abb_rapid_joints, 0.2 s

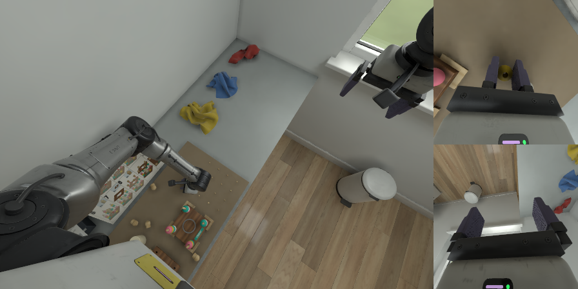R joints 97 23 -86 75 95 -98 53, 611 -110 1448, 0 0 -100, 0 100 0, 94. L joints 42 28 -116 82 52 -76 19, 251 254 869, -26 46 -85, 87 49 1, 27. Torso joints 746. Base. Camera 207 32 1790, 31 21 -92, 56 -83 0
T_ROB_R: MoveAbsJ [97.4,22.6,-86.0,75.4,94.9,-98.2,53.4], vmax, fine, tool0;
T_ROB_R: g_MoveTo 94.0;
T_ROB_L: MoveAbsJ [42.3,28.5,-115.8,81.7,52.4,-75.5,18.7], vmax, fine, tool0;
T_ROB_L: g_MoveTo 26.9;
Set_torso [745.7];
Set_base [0.0,0.0,0.0];

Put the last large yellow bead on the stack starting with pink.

T_ROB_L: MoveAbsJ [45.2,31.7,-115.9,91.8,52.5,-80.4,22.8], vmax, fine, tool0;
T_ROB_L: g_MoveTo 21.0;
Set_base [-0.2,0.0,0.0];
